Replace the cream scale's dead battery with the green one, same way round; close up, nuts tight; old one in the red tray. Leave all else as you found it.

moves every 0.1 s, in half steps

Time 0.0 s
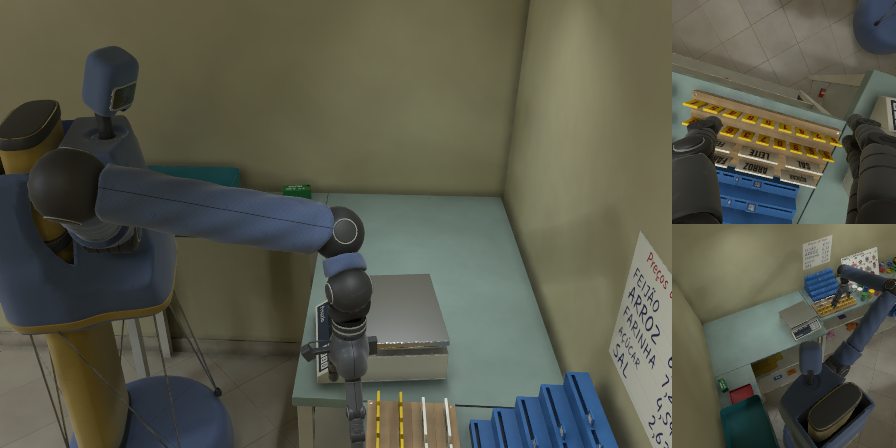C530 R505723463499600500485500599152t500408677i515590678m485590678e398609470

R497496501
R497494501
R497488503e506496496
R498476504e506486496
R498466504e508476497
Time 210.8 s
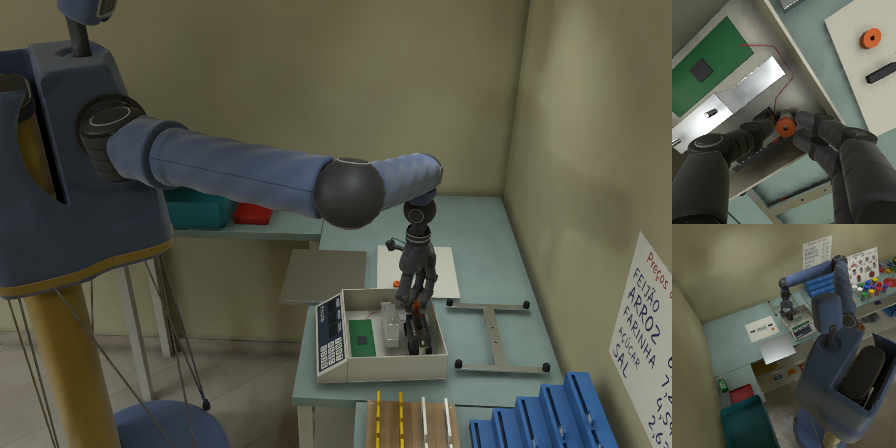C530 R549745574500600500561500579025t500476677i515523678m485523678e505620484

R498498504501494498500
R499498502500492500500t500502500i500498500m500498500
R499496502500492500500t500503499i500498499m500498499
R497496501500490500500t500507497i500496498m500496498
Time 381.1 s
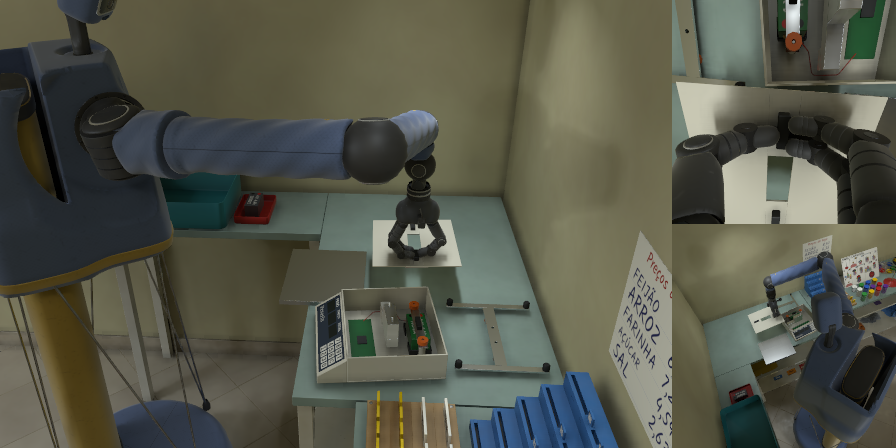C530 R552729601500600500400500504007t500483658i515514657m485513660e515611504

R466480393500496500500e449476408
R464488393e445488406
R463494394499496502500e443510405
R462498392499496502500e439522406
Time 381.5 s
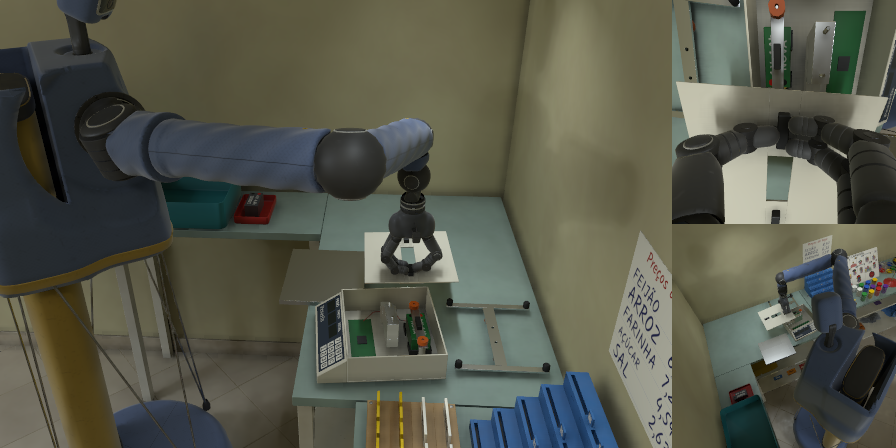C530 R545727578500600500400500501007t500483658i515514657m485513661e503609484

R464498393500496500500e431522404
R466496393500496500500
R465496395
R466494398500498500500
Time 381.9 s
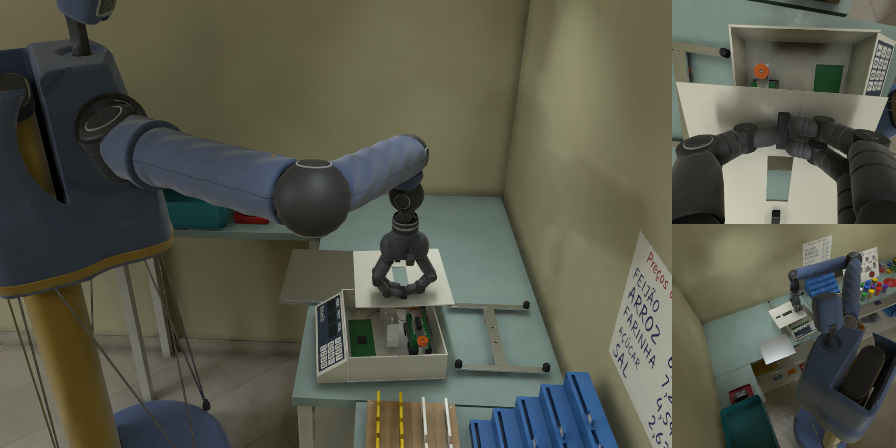C530 R539727555500600500400500498007t500483658i515514657m485513661e488614463

R468498408500496500500
R472504420
R479522443499498502500
R488536468
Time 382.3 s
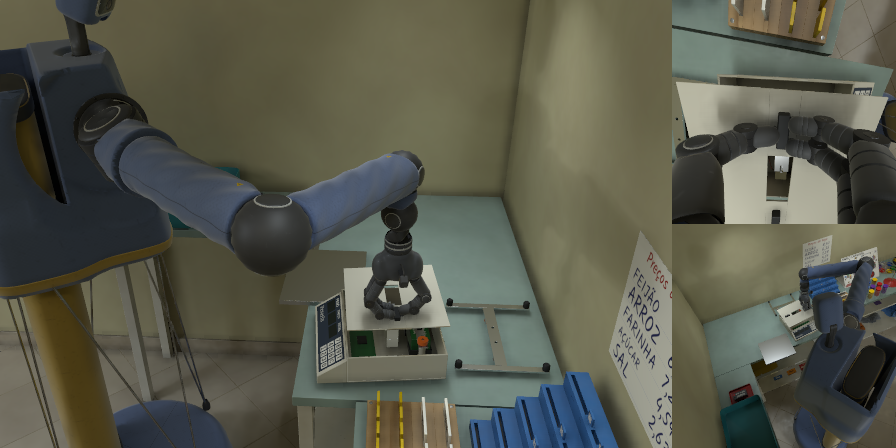C530 R534729538500600500400500496007t500483658i515514657m485513661e475621451

R495538487
R497530497
R497514501m500475482
hold
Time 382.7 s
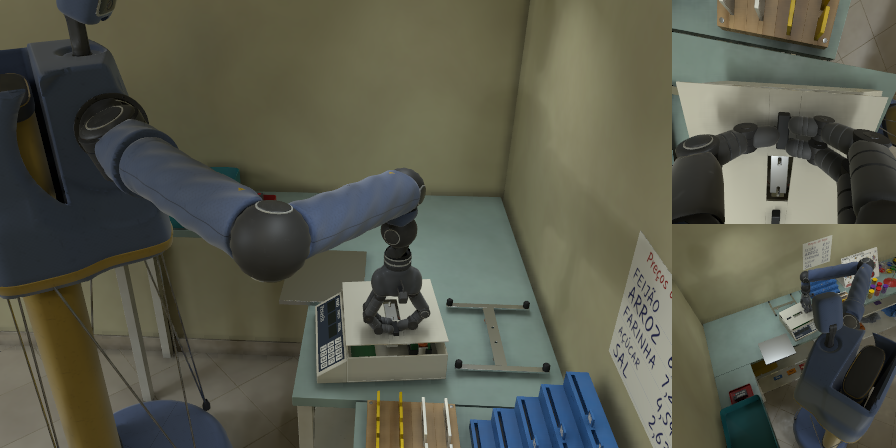C530 R533736536499600499400499496007t500483658i515514657m485513660e475623450

hold
hold
R497498501
R499504502502498501500
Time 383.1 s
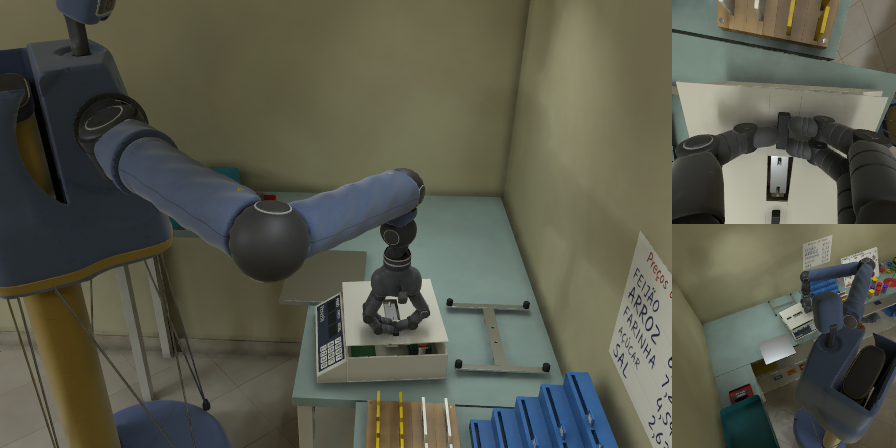C530 R533736535500600500400500496007t500483658i515514657m485513660e475623450

R500512500504496502500
R500514500503498503500
R497512501503498503500
R499508502
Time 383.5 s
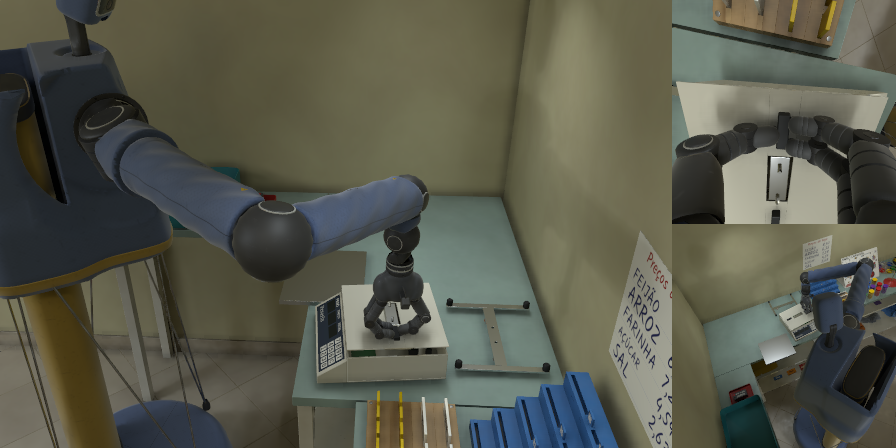C530 R534740536497600501400497494007t500483658i515514657m485513660e476623451

R497508501
R497506501503500499500
R497504501
R497504503504500500500
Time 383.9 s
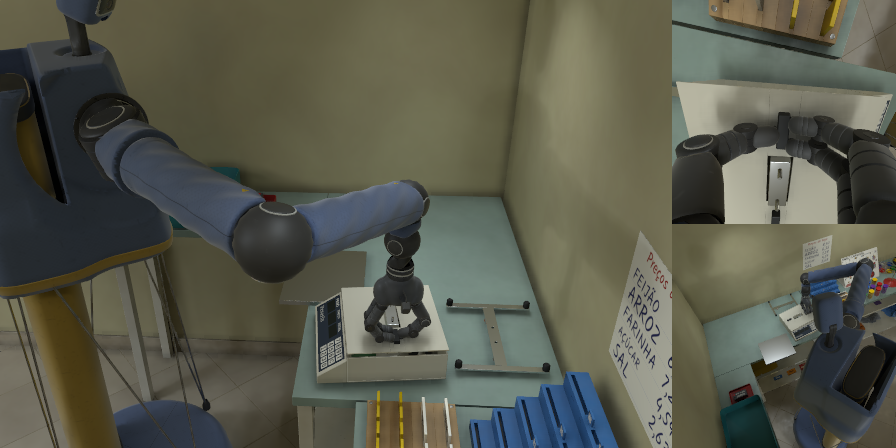C530 R534742535497600501400497494007t500483658i515514657m485513660e476624451

R496504505
R497504503504500500500
R497502501504500500500
R497502501504500500500
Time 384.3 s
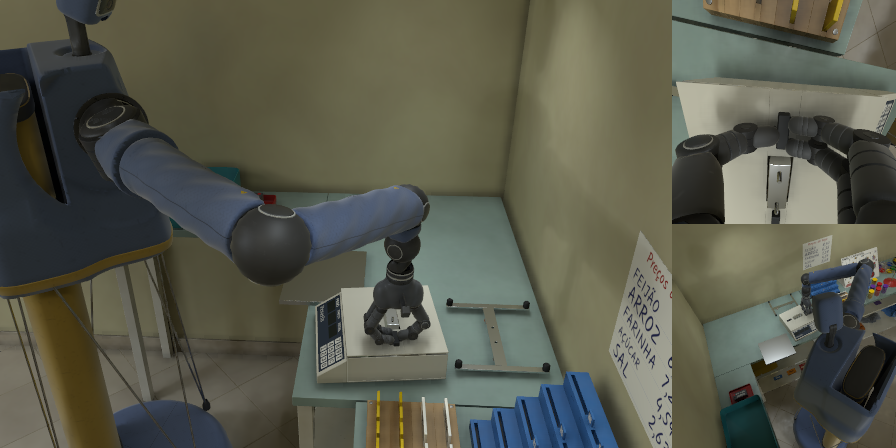C530 R533744536497600504400497494007t500483658i515514657m485513660e475625450

R497500501504500500500
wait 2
R497496501
hold
R497498501t500518489i500487493m500480487
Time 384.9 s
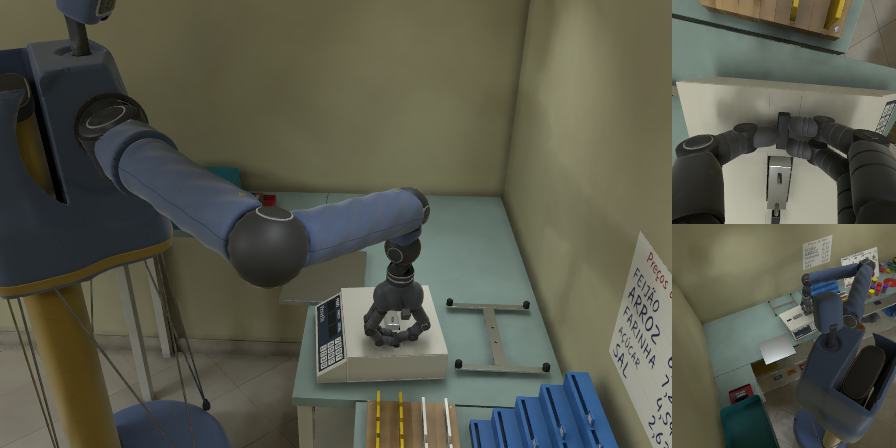C530 R534745536497600505400497494007t500483658i515514657m485513660e474625450

Rt500506497i500495498m500492496
Rt500499500i500501500m500501500
Rt500498500i500502500m500502500
Rt500497500i500503500m500503500
Rt500496499i500504500m500504499
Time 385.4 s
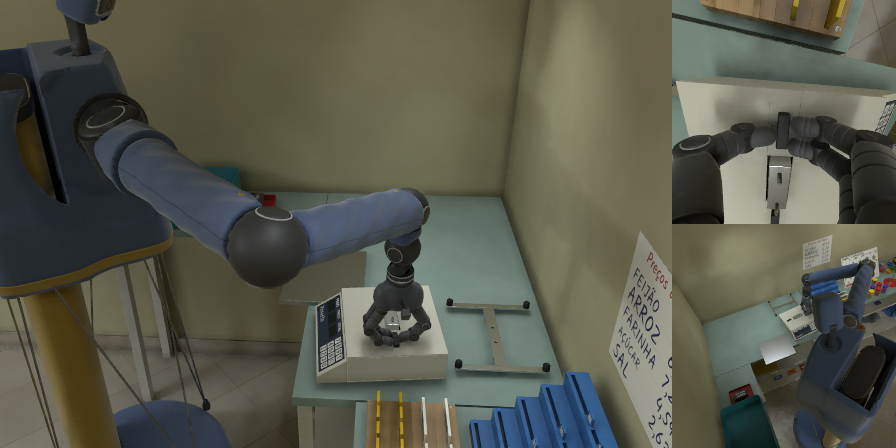C530 R534745536497600506400497494013t500480658i515516657m485516661e474625449

Rt500493500i500509501m500510499
Ri500507502m500508499
R497496501i500504502m500505500
Rt500498501
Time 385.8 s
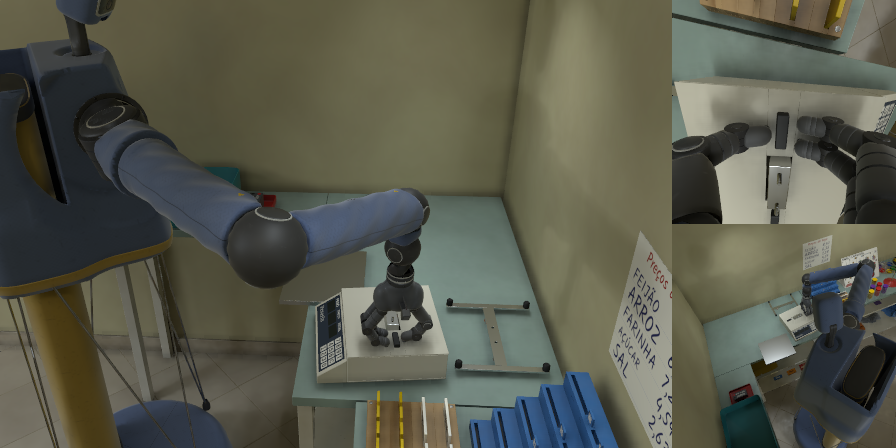C530 R534745536497600506400497494027t500474658i515523659m485523660e474625449

R497494501
R497476501i500500501
R497458501t500501500
R497446501t500502500
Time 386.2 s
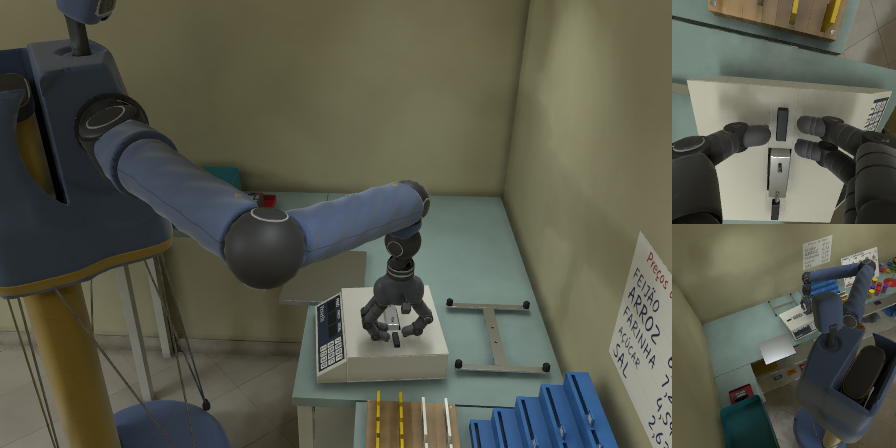C530 R534739536497600506400498494027t500474659i515523660m485524660e473625449

R496446500
R497462501
hold
hold
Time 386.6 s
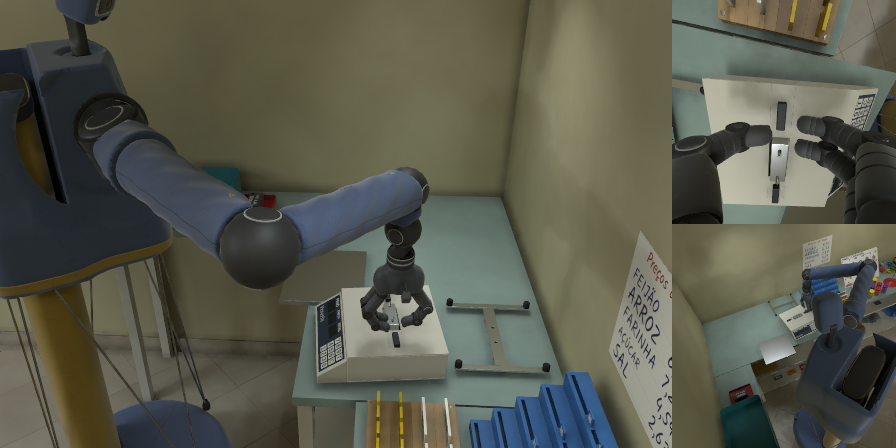C530 R533733536497600506400498494026t500475659i515523660m485524660e472624448

hold
hold
Rt500492507i500508507m500508507
Rt500472519i500528518m500528518
Rt500451520i500551519m500551519
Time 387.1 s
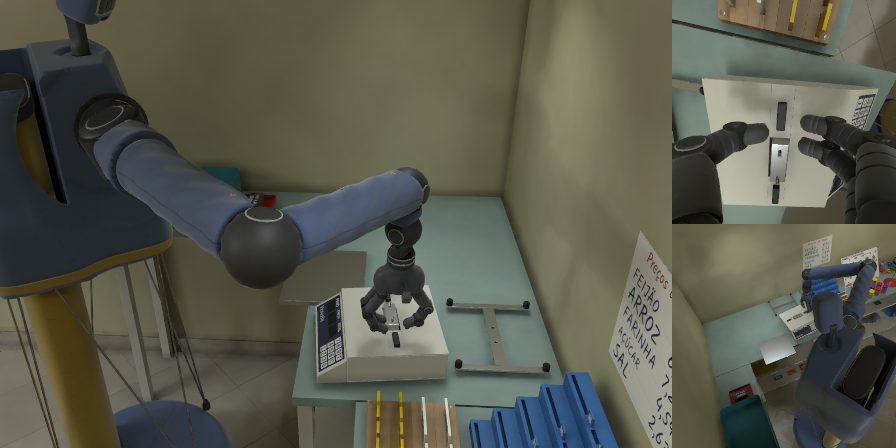C530 R533733536497600506400497494046t500465668i515533669m485534669e472624448

Rt500449510i500556509m500556509
Rt500464500
Rt500479496i500519497m500518497
hold
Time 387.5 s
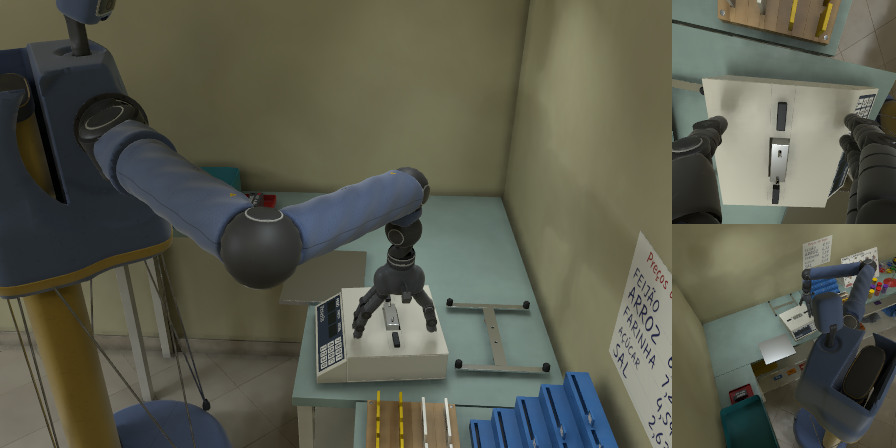C530 R534734536497600506400497494152t500413678i515589679m485588679e472624448

hold
R516466509498502499500t500505500i500496500m500496500e514484513
R540442518498504499500t500513500i500487500m500488500
R576450531496506498500t500512500
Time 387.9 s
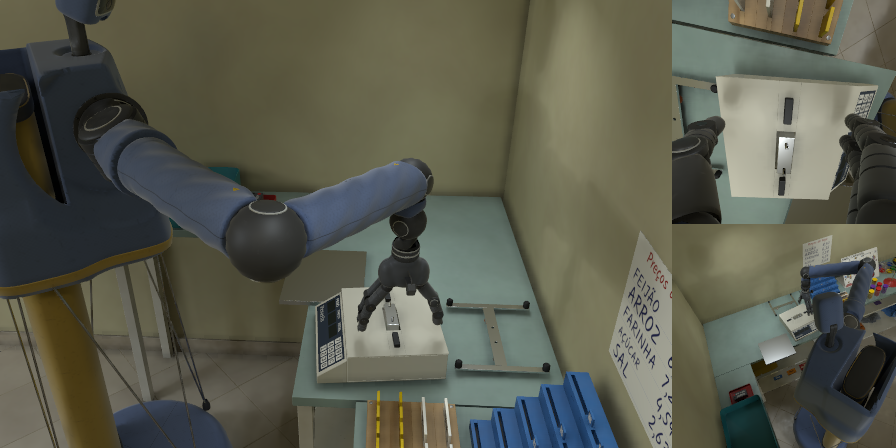C530 R538728537498600505400498495147t500415677i515585679m485584679e475621450

R602480540496506498500t500509499i500490499m500490499
R618494545496506498500t500506499i500490499m500490499e586466583
R619500543496506498500t500506500i500489500m500489500e583468589
R617506542497506497500t500506500i500488500m500488500e577478588
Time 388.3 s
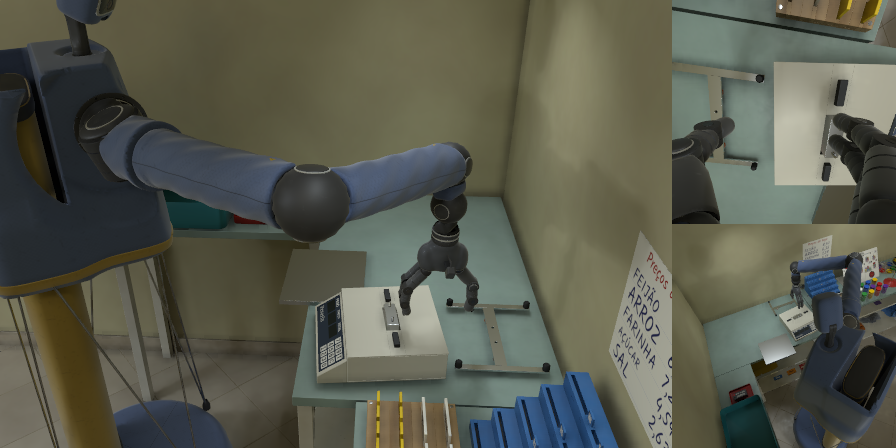C530 R562726546497600503400497500122t500426676i515570678m485570678e492614467

R612520543497506497500t500507500i500488500m500488500e574492591
R607538540497506497500t500507500i500488500m500488500e573504597
R598552536498504495500t500508500i500488500m500488500e566516594
R585558531498504495500t500508500i500488500m500488500
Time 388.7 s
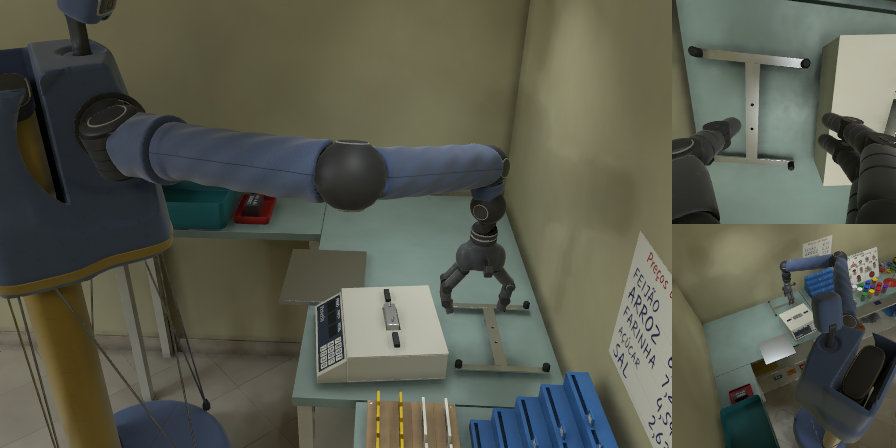C530 R584734555498600501400498504099t500434677i515556678m485555678e506613488

R572558525498504495500t500509500i500488500m500488500
R557554520t500509500i500488500m500488500
R541548516500502496500t500510500i500488500m500488500
R522544510t500509500i500488500m500488500
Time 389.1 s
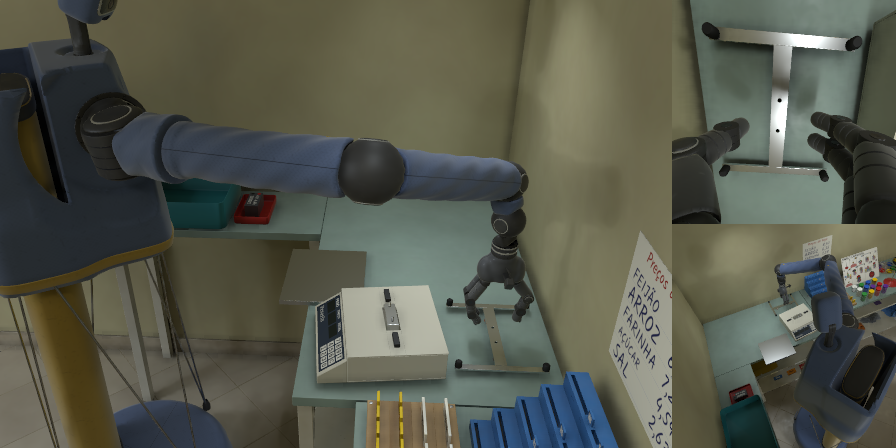C530 R598746560499600500400499506073t500446677i515541678m485541678e514619502

R509538504499502497500t500512500i500489500m500490500
R502520501t500512500i500495500m500495500
R498504499t500512500i500496500m500496500
Rt500512500m500498500
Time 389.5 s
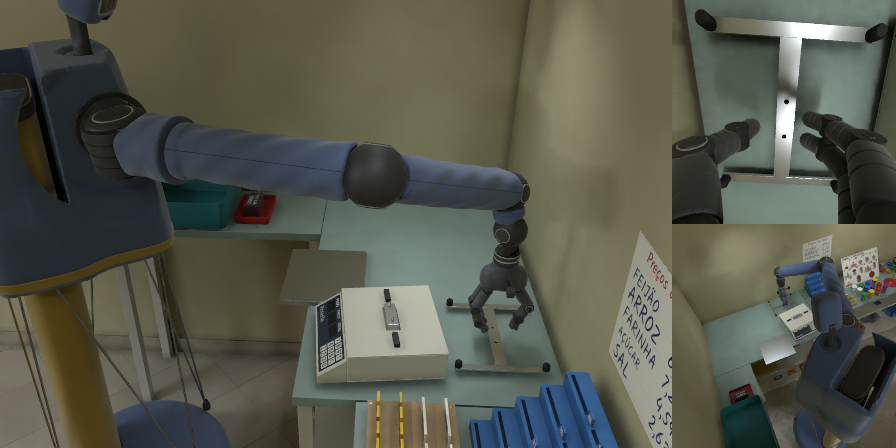C530 R600752561500600500400500507050t500460677i515532678m485532678e516622504

Rt500502499i500496499m500496499
Rt500502500i500499500m500499500
Rt500503500i500498500m500498500
R497504501t500503500i500501500m500501500
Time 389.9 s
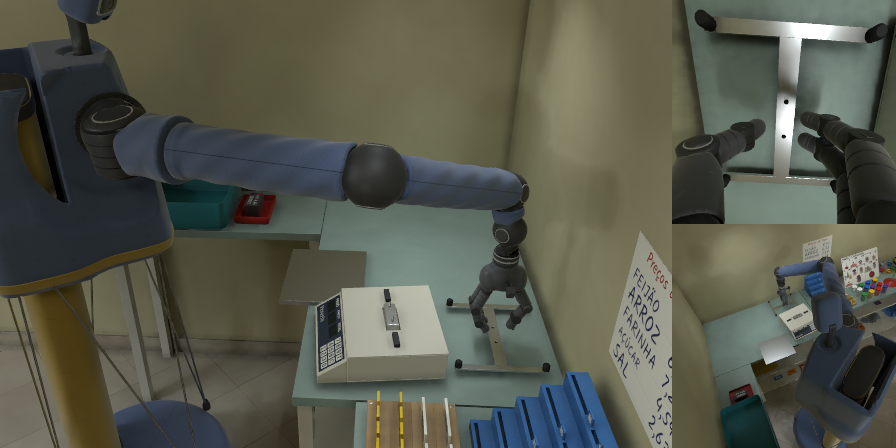C530 R600752561500600500400500507041t500466676i515529678m485529678e516622504

R497518501t500503500i500498500m500498500
R497526501i500501500m500501500
R497528501
R496524500
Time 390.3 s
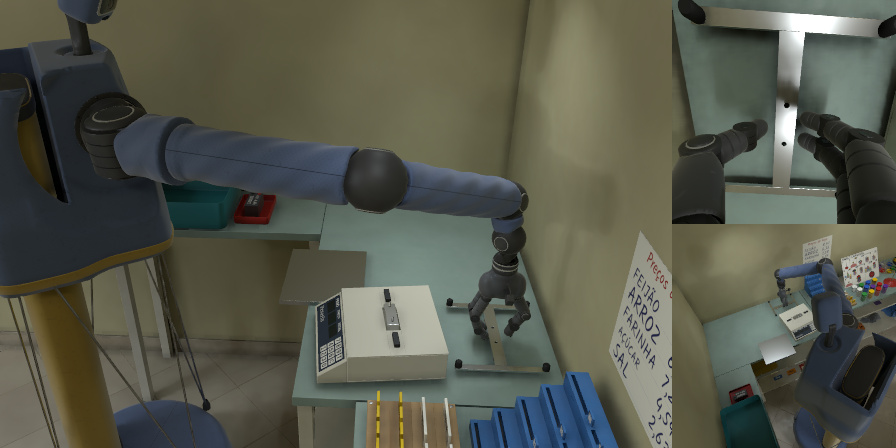C530 R600758561500600500400500507039t500468676i515530678m485530678e516625505

R496520500
R497510501
hold
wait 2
Rt500504500i500495500m500496500
